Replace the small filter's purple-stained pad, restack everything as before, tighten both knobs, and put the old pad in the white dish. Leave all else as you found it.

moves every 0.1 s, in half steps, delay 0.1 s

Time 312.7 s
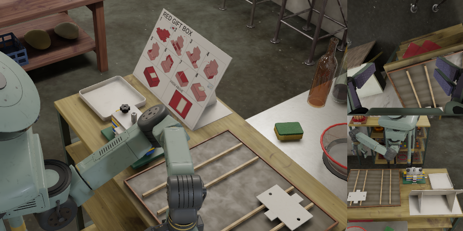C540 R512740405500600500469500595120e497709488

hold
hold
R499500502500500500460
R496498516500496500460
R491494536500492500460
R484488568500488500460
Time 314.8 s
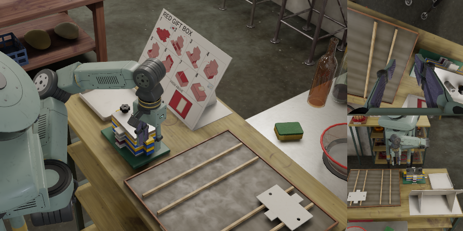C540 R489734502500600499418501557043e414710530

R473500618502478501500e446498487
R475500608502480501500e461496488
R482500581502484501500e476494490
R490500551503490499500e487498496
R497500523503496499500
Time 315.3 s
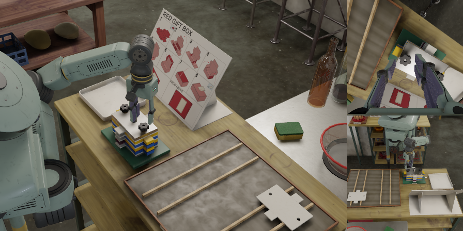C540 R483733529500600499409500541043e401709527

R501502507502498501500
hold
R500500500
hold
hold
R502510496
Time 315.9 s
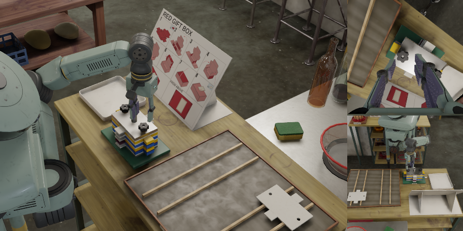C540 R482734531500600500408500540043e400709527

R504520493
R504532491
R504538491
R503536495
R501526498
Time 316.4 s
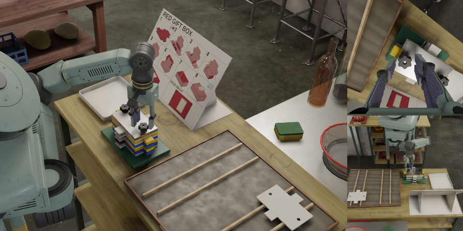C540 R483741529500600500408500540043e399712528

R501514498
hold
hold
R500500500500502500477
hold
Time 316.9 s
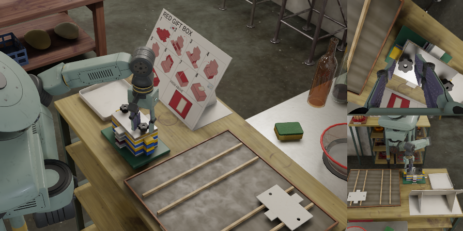C540 R483744528500600500408500540043e399714529

hold
hold
R500498500
hold
hold
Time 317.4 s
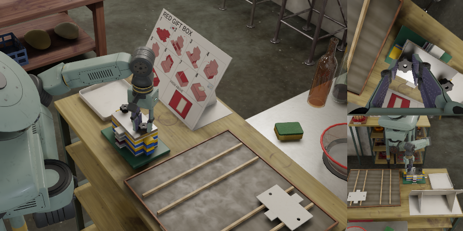C540 R483744529500600500408500540031e399714529

hold
hold
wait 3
R500496500501464498500
R500496500500428500500
R499496502500404500500e493478488
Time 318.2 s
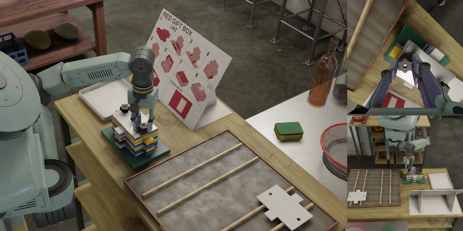C540 R483744529500600500403500523031e398713528

R499496502500396500500e496490494
R499496502500388500500e499496497
R499496502500388500500e502502501
R499496502500388500500e502500501
R497496501500388500500e500498500
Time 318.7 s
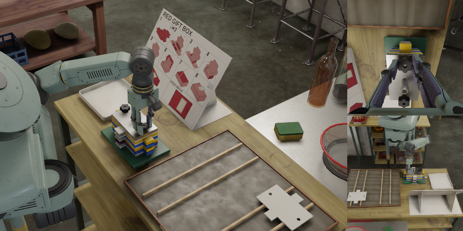C540 R483744529500600500427500431031e397710526

R497496501500386500500e502500501
R497496501500388500500e502502501
R498496499500390500500e503498499
R498496499499388502500e502500501
R498496499499388502500e500498500
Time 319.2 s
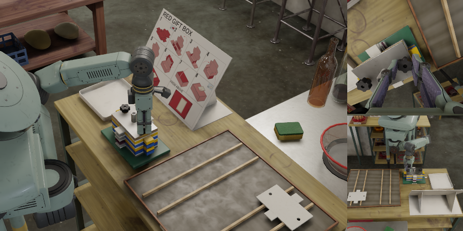C540 R484744529500600500524500403031e397710526

R498496499499390502500e500498500
R498496499499388502500e502500501
R498496499499388502500e502500501
R498496499499390502500e500500500
R498496499499388502500e502500501
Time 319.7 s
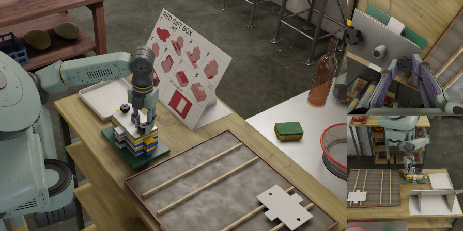C540 R483744529500600500596500472031e397710526

R499496497499390502500e500498500
R499496497498388499500e498500499
R499496497498390499500e500500500
R499496497498394499500e501498498
R501496498498408499500e502502501
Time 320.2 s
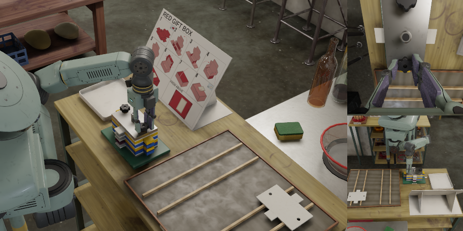C540 R483744529500600500573500569031e397710526

R501496498498434499510
R501496498498462499500
hold
hold
hold
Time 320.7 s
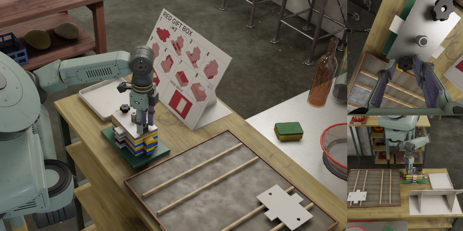C540 R483743529500600500539500592041e397709525

hold
hold
hold
R500502500
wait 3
R500500500500542500500
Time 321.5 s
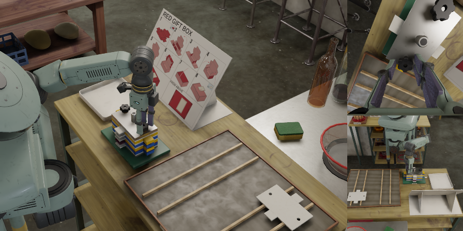C540 R483743529500600500539500592041e397709525

R500500500500584500500e506516510
R500500500500602500500
R498500499502606501500e505512507
R500500500500610500500e498498499
R500500500500612500500e500500500
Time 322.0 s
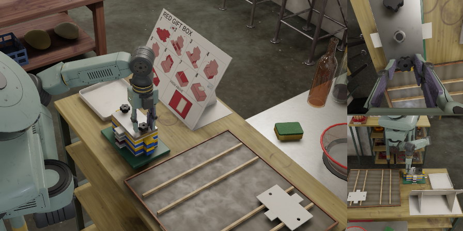C540 R483743529500600500594500534041e398713528

R500500500500610500500e500500500
R500500500500610500500e501504503
R500500500500610500500e501504503
R502500501500610500500e499494497
R500500500500608500500e498500499
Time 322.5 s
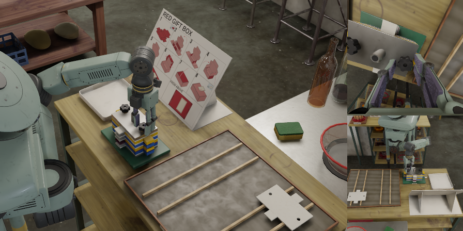C540 R483743529500600500577500436041e399713528

R500500500500610500500e499504502
R500500500500612500500e497494496
R500500500500614500500e498500499
R500500500498612499500e499504502
R502500501498608499500e497494496
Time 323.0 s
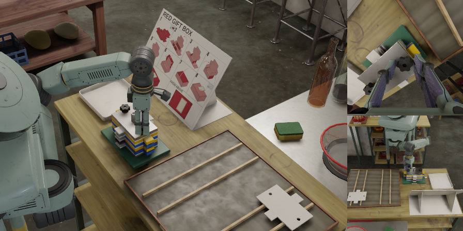C540 R483743528500600500483500402041e398713528

R500500500500610500500e498500499
R500500500500612500500e499504502
R500500500500612500500e499502502
R500500500500610500500e498498499
R500500500500610500500e498500499
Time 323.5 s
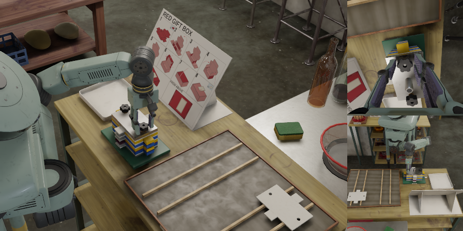C540 R483743529500600500406500465041e398713528

R500500500500612500500e498500499
R500500500500612500500e496502500
R500500500500608500500e498500499
R500500500500604500500e500500500
R500500500500590500484e498498499
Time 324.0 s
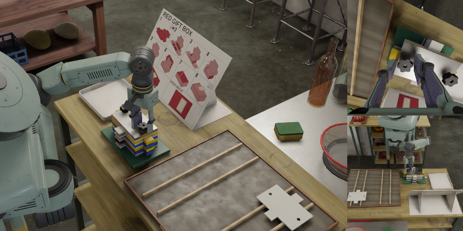C540 R483743529500600500422500563041e398713528

R500500500500556500500
R500500500500524500500
R500500500500506500500
R500500500500502500500
hold
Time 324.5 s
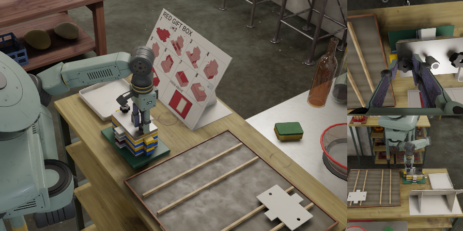C540 R483743529500600500449500586031e398714528

R500500500500500500493
R500500500500500500504
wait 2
R500500500500456500500
R500500500500412500500e491476487
R500500500500396500500e495484491
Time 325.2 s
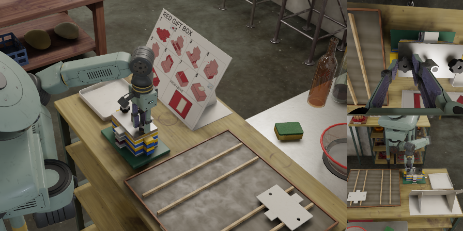C540 R483743529500600500431500573031e398712527

R500500500500390500500e497494496
R500500500500390500500e502502501
R500500500500388500500e500500500
R500498500500388500500e500498500
R499498502500390500500e501504503
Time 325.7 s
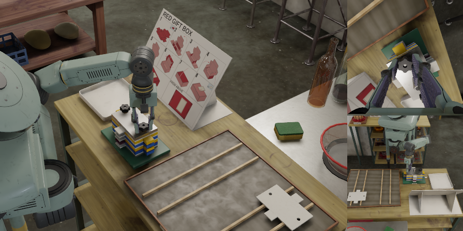C540 R483743529500600500402500479031e397710526

R499498502500388500500e500500500
R497498501500388500500e499498497
R497498501500388500500e502502501
R497498501500386500500e500500500
R498498499500390500500e500498500
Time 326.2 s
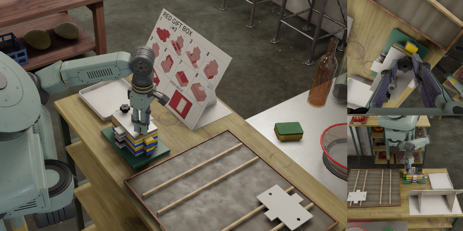C540 R484743529500600500469500405031e398711526

R498498499500388500500e499504502
R498498499500388500500e500500500
R498498499500390500500e499496497
R498498499500390500500e497496496
R498498499500390500500e498498499
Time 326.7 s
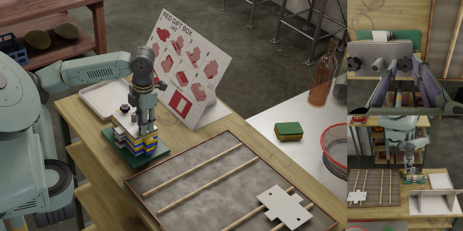C540 R484743529500600500567500426031e398710526

R498498499500388500500e499502502
R498498499500390500500e500500500
R499498497500390500500e498500499
R499498497500390500500e500502500
R499498497500390500500e498500499
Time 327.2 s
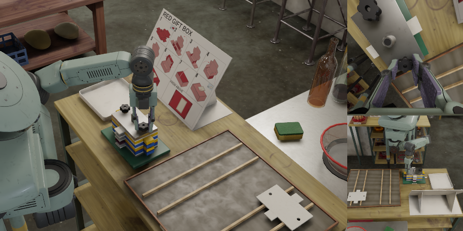C540 R483743529500600500598500520031e398710526

R499498497500390500500e498500499
R499498497500394500500e498498499
R501498498500408500510e501504503
R501498498500444500500
hold
